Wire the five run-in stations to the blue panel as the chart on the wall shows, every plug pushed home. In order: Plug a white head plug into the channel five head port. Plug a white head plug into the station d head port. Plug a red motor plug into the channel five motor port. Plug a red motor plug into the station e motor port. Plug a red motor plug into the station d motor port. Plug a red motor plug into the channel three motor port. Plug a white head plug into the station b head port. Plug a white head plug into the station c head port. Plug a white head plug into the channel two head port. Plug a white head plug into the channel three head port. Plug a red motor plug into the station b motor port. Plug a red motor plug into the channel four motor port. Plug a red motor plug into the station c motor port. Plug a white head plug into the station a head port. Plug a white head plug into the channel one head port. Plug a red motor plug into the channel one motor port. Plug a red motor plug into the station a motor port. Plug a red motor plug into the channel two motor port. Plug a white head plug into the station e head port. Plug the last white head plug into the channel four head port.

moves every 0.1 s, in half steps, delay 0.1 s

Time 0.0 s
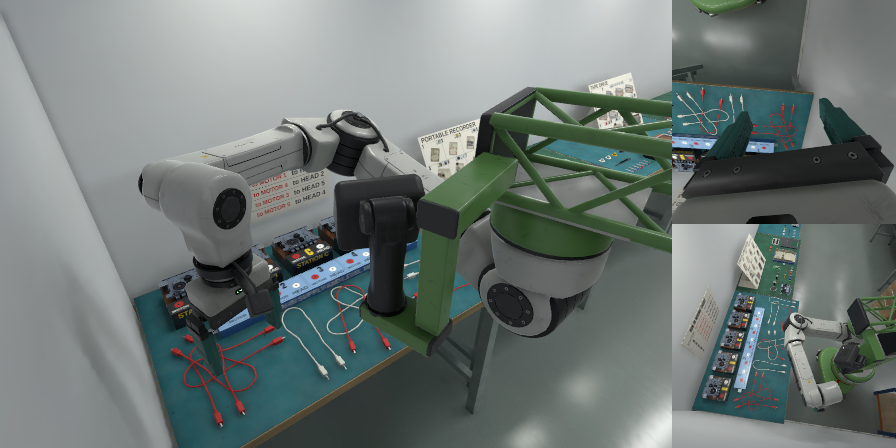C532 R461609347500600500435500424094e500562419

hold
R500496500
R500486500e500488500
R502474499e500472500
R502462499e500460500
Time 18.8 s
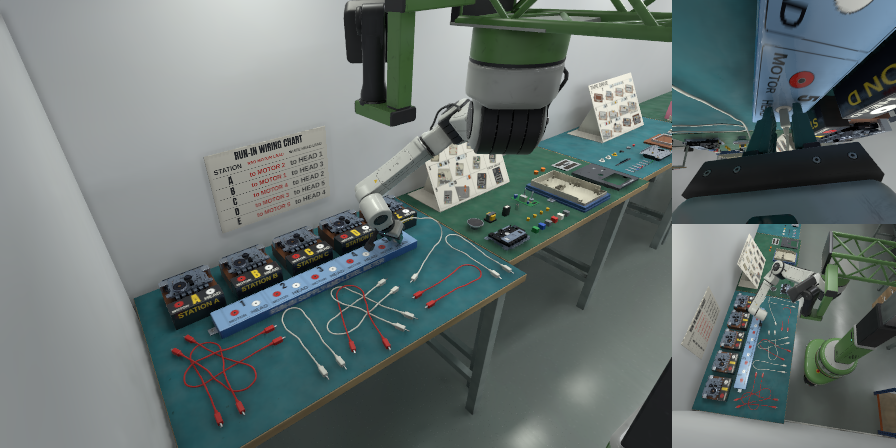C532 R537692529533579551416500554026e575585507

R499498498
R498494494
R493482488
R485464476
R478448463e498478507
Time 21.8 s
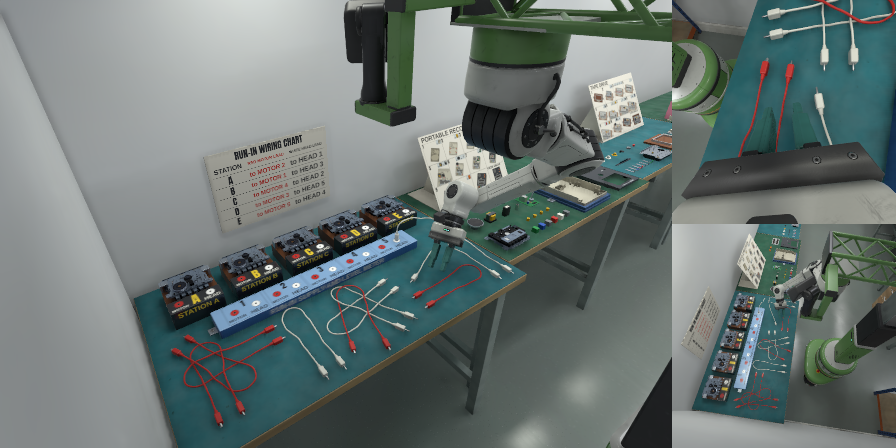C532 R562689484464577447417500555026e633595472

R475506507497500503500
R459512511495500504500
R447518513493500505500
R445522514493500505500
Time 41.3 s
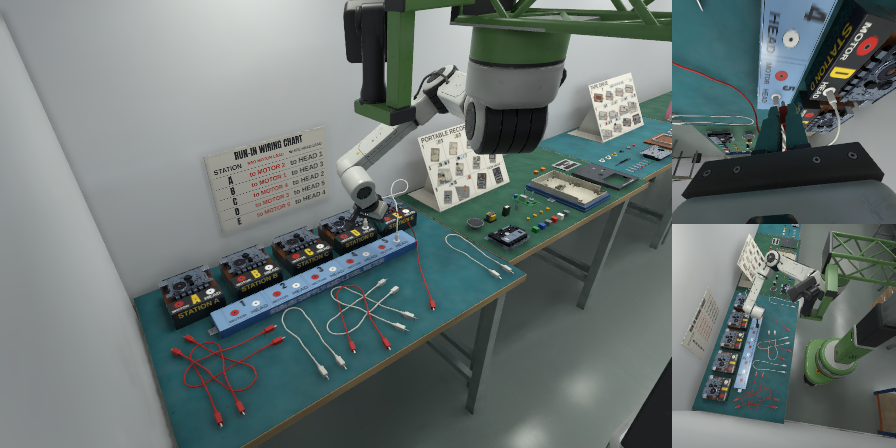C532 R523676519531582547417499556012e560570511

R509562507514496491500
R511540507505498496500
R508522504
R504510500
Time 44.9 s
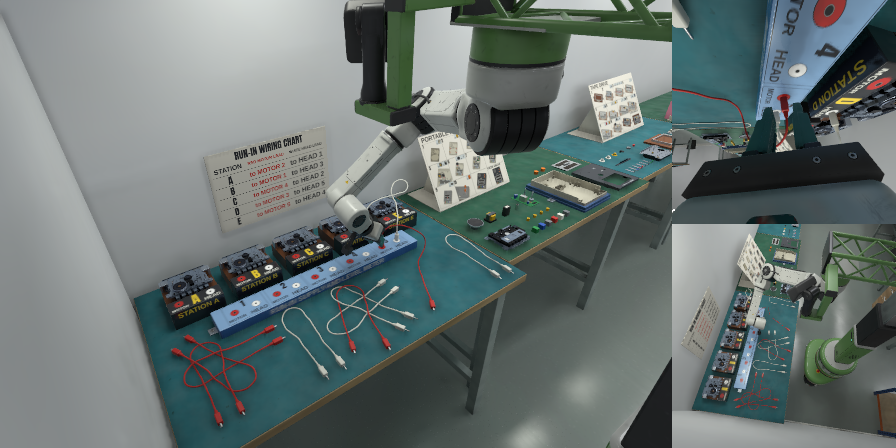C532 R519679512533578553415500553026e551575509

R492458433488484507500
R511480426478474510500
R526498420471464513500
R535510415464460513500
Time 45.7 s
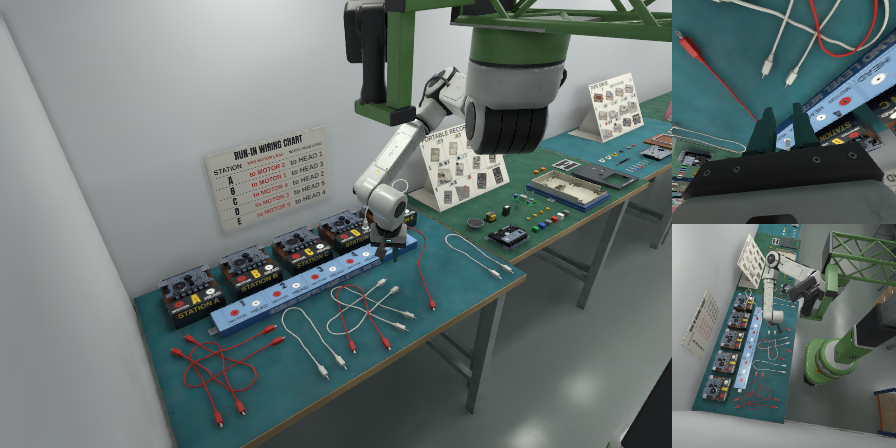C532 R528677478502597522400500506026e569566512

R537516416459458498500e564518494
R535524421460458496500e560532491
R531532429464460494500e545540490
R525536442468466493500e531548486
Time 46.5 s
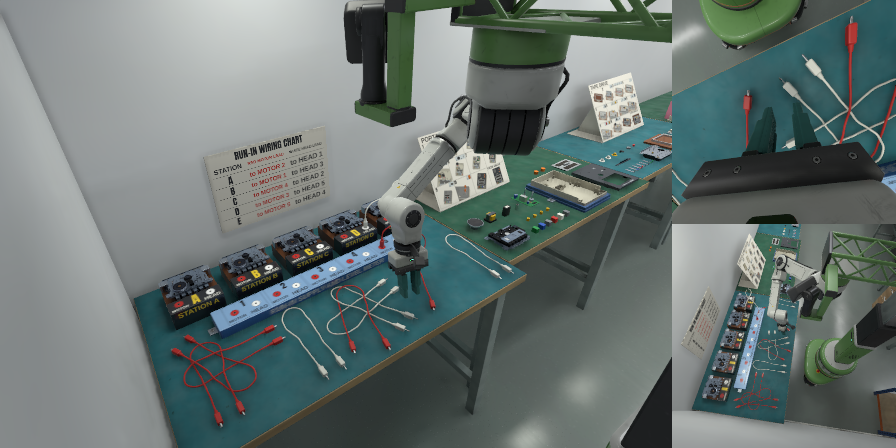C532 R538687455507598483407500462026e585579508

R500500500
hold
hold
R505500502499502498500
R514500503495504498500
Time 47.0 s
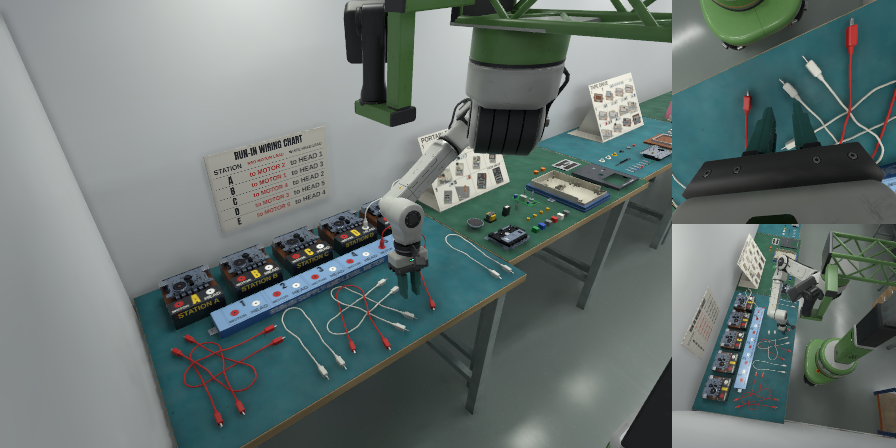C532 R538687455507598483407500462026e586580507

R533502509485510495500e564504483
R557504515478518491500e610516462
R578504520469526490500e640526436
R589506523462530490500e649536411
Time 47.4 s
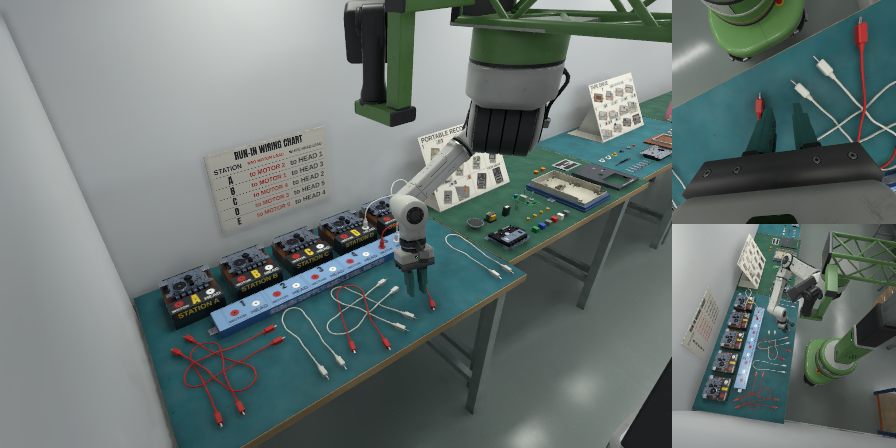C532 R547687457509595470404500472026e607583499

R592506524459530494500e634546395
R584506520462528495500e604552394
R565504514471522498500e564548415
R544502509480514499500e536536442
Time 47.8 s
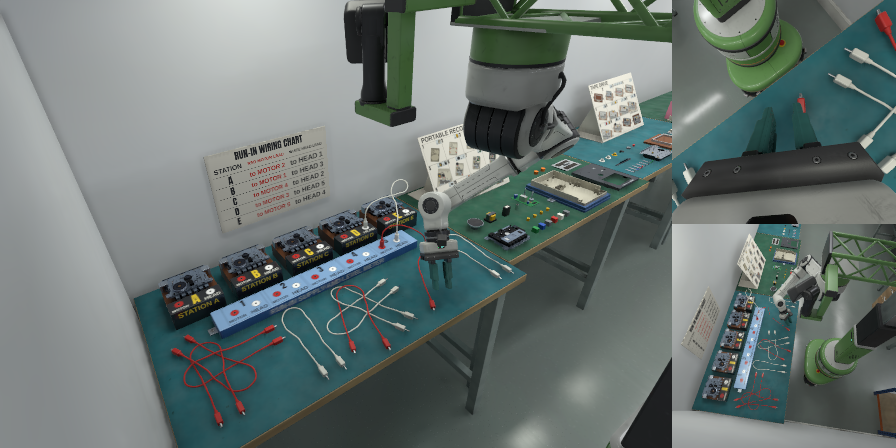C532 R566689462504582443400500493026e629592478

R521502505e515524467
R507502502497502499500e504518482
Re500508494
hold
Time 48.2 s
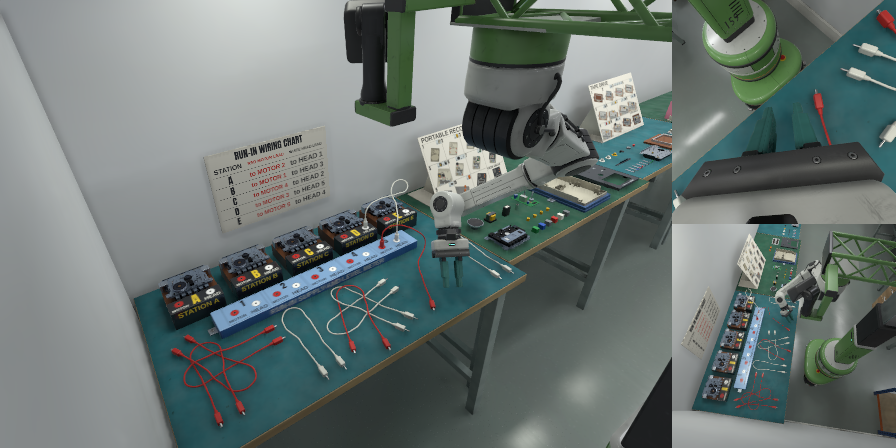C532 R570689463501578438400500498026e632596473

hold
R496500500
R490502497498500501500
R476506492496500500500
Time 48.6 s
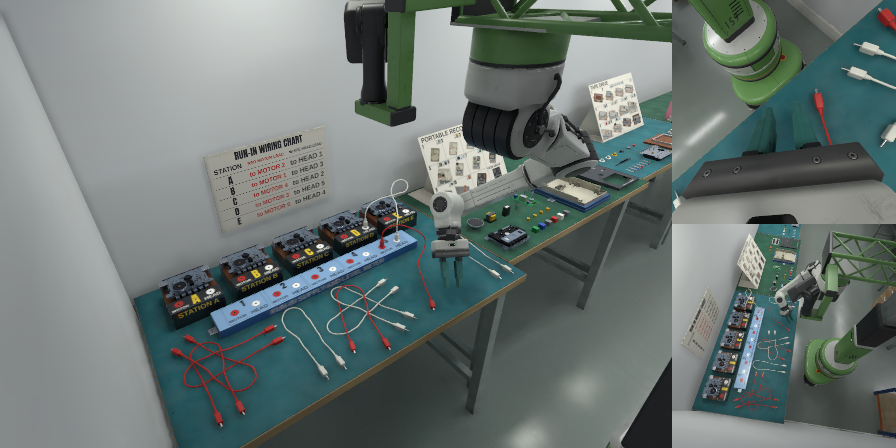C532 R569689463501578437400500498026e631597473

R461512487496500500500
R449518483496498500500
R448522481494498500500
R458524484
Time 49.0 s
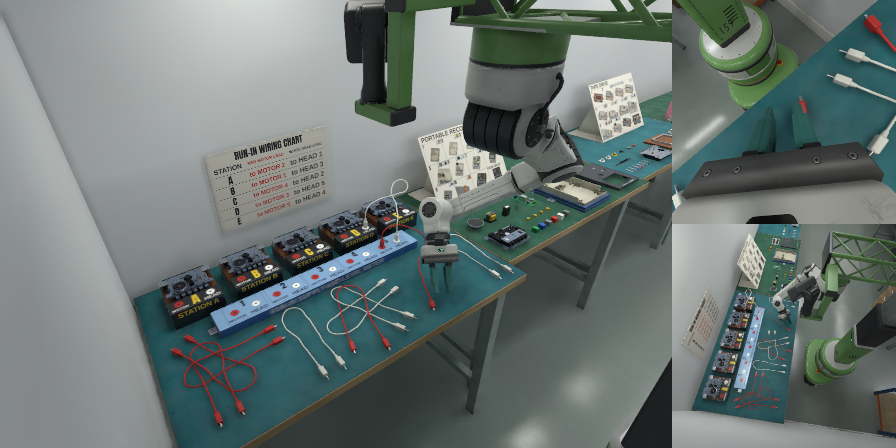C532 R559693460502575434400500497026e623603477

R473526491e475530496
R488526496
R497522499
R499512498500500500500
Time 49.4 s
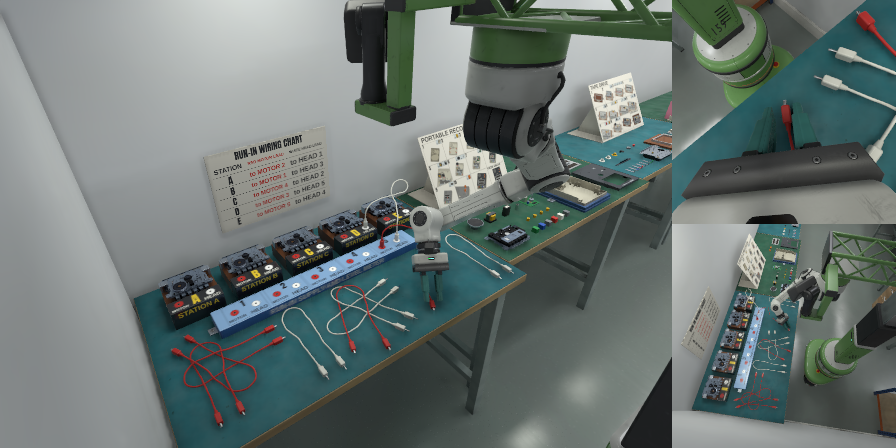C532 R556698458502575434400500497026e619608476

R500506500
R500502500
hold
hold
hold
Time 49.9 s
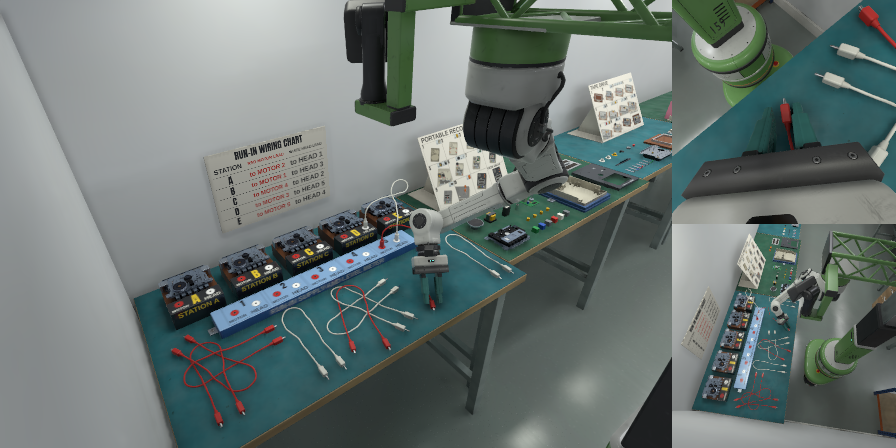C532 R556699458502575434400500497026e619608476

hold
R500500500500500500474
hold
hold
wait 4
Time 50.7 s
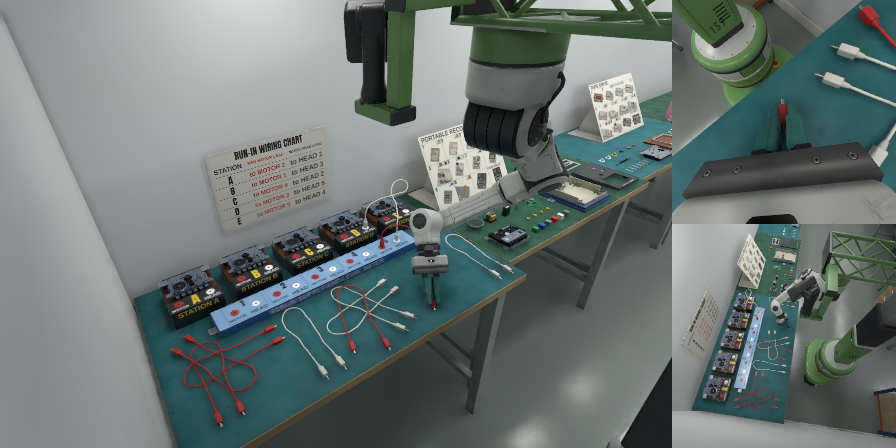C532 R556699458502575434400500497012e619608476

hold
R500496500
R500492500
R499480503
R498460505504502500500
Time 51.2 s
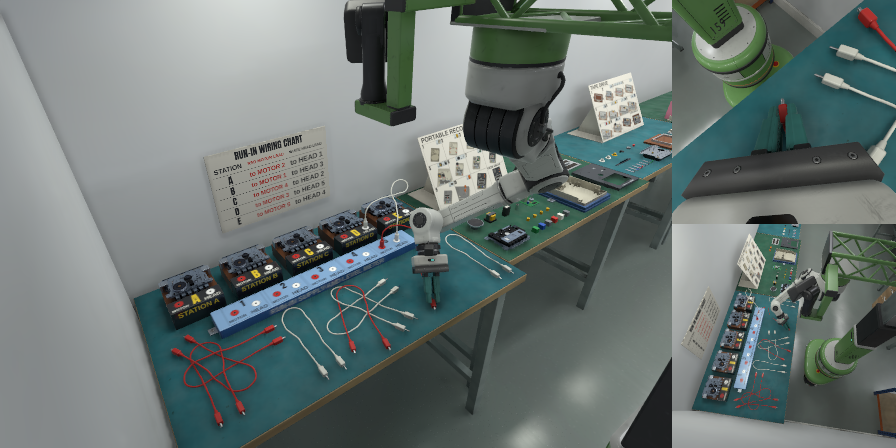C532 R555697458502575434400500497012e620607477

R497436516513506500500
R493416528522510501500e541442508
R489402540530512500500e544430509
R488394547538514499500e538422511
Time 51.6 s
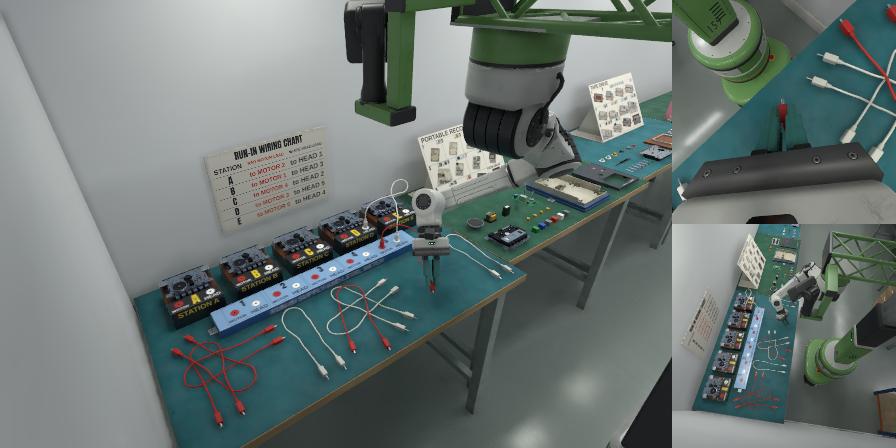C532 R554680464498584446400500503012e628595479

R487392552540514498500e528416518
R485396557541516496500e518424519
R482414566540516494500
R478438580542516493500
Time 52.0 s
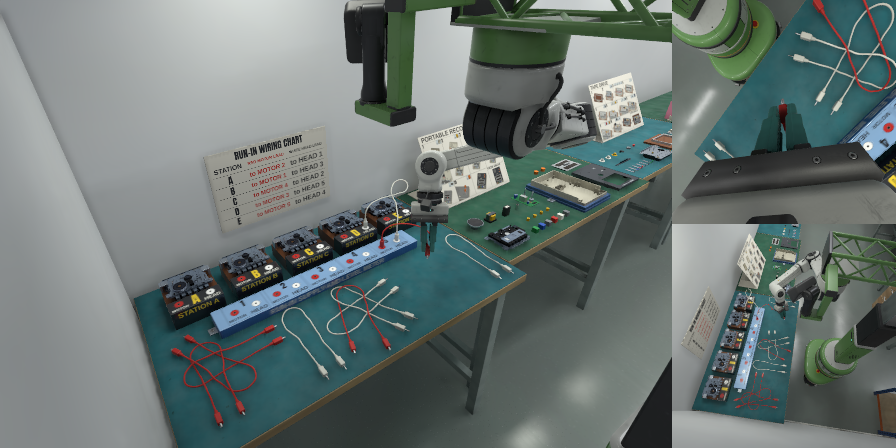C532 R551659477497597474401500515012e631579483

R474464597542516493500
R470484609541516491500e458478543
R469496618541516491500e448486545
R468498621541516489500e443488547
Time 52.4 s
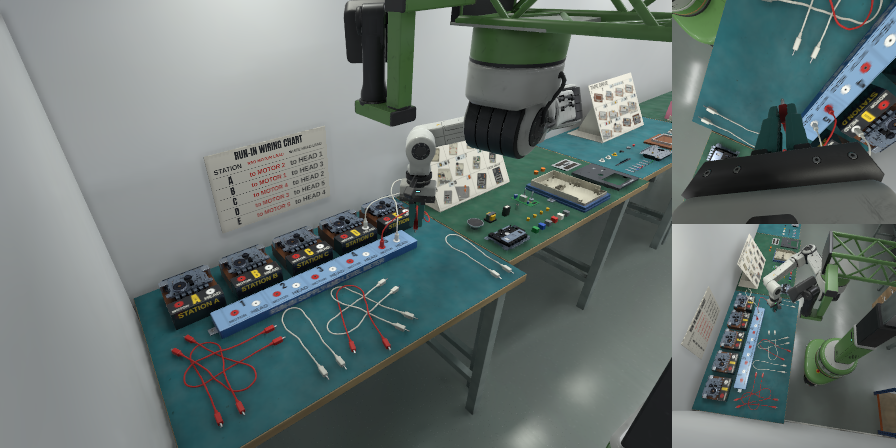C532 R545654499501600505404500527012e623572492

R468500621542516487500e434492548
R468500621541516485500e425496547
R469500618541514485500e418498543
R469500618541514483500e415500540
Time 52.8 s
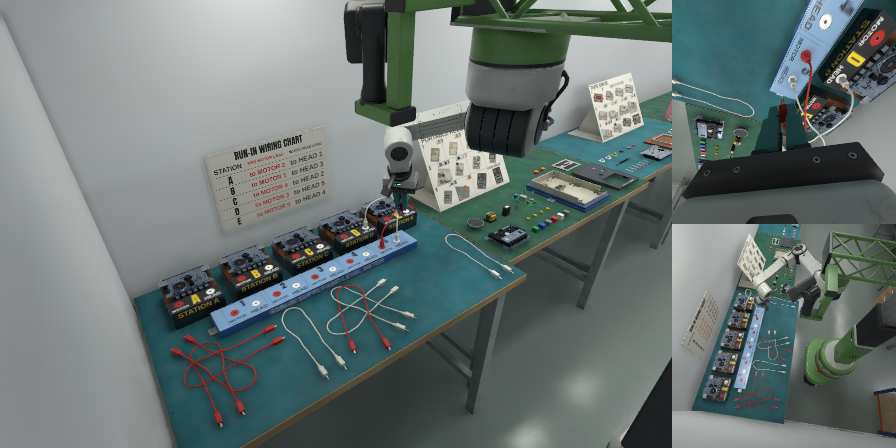C532 R538654525514594533407500538012e608571502

R472512608541516483500
R477532594540516481500
R484556568537514480500
R491582540534514481500
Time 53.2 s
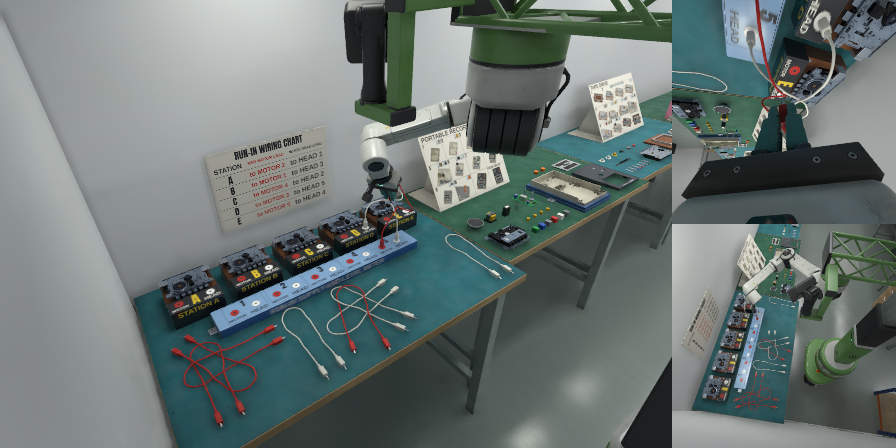C532 R533660545530578554413500549012e588575508

R496590518528510483500e427572493
R498582507519506487500e440562488
R501562508510504492500e451532495
R501540515e464508500
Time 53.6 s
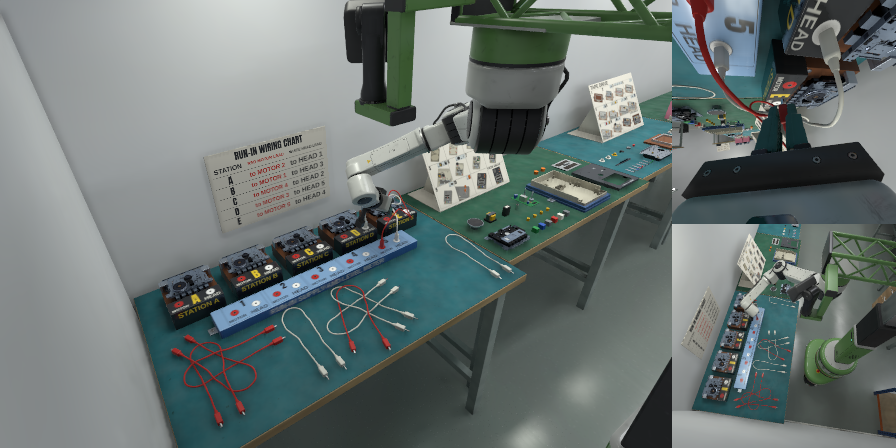C532 R532677548540566563416500554012e574587507

R501520521
R500506523
R501502519
R500500513
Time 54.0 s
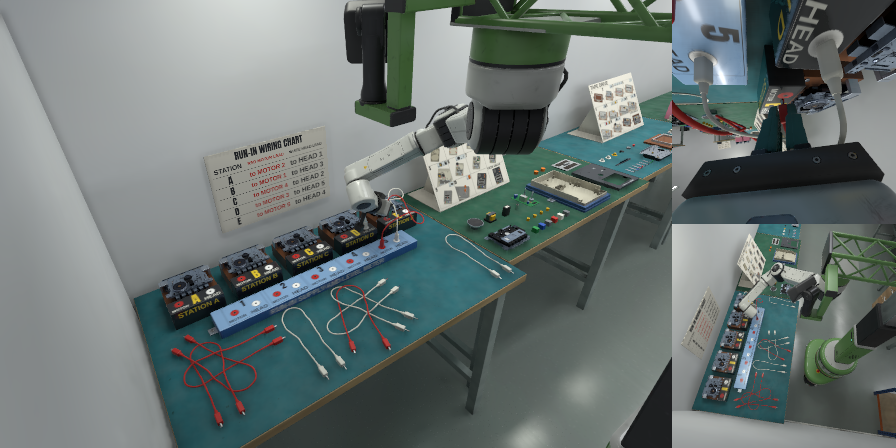C532 R532679553541566563416500554012e571587507

hold
hold
hold
hold
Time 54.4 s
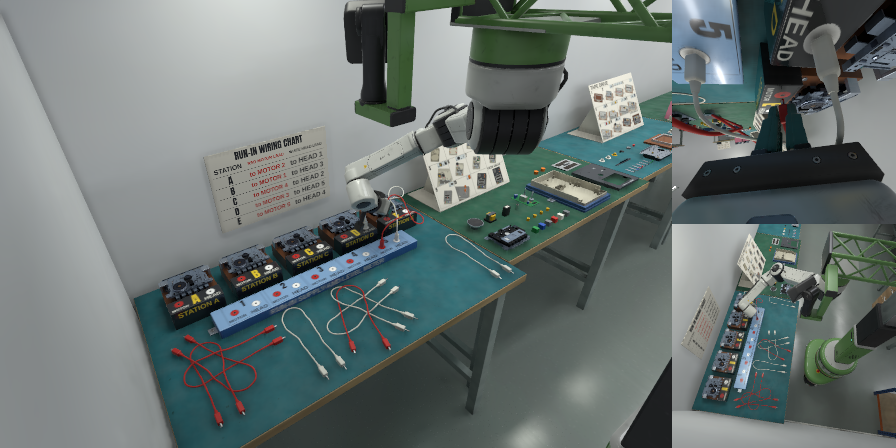C532 R532679554541566563416500554012e571587507

hold
hold
hold
hold
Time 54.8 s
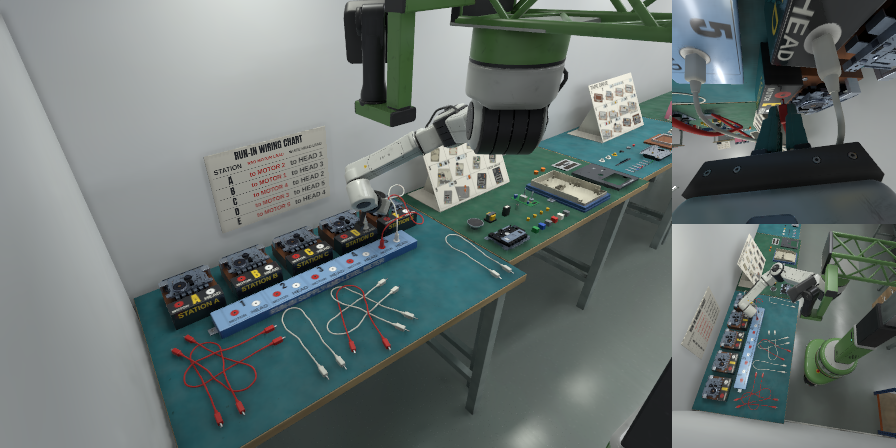C532 R532679554541566563416500554012e571587507

hold
R499504503
R499508503
R499514503
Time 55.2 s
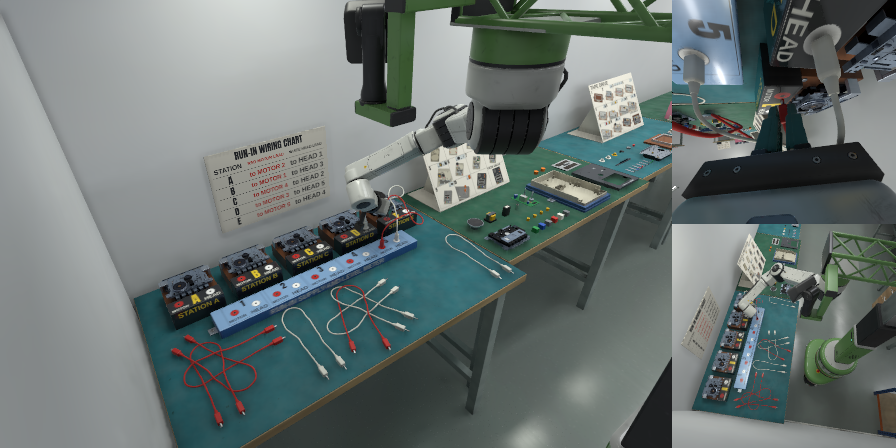C532 R532680554541566563416500554012e571588507

R500518500
R503522501499500503500
R503524503497500503500
R503522503
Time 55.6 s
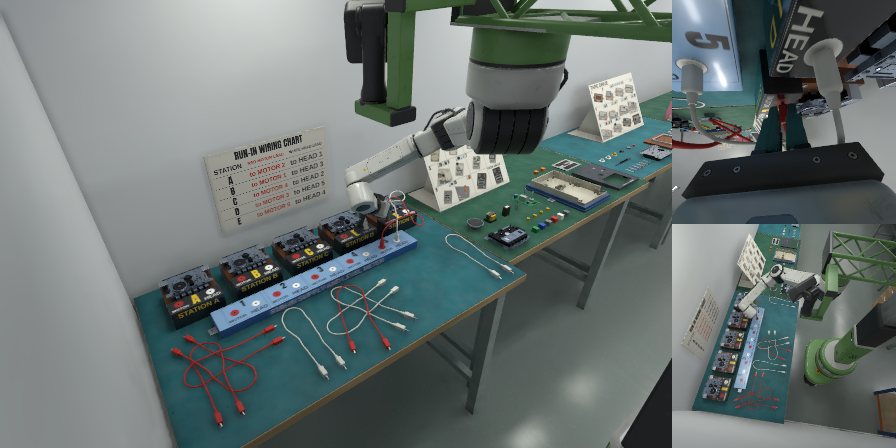C532 R531683554540567563416500554012e570590506

hold
R500508500498498501500
R499502498500498500500
hold
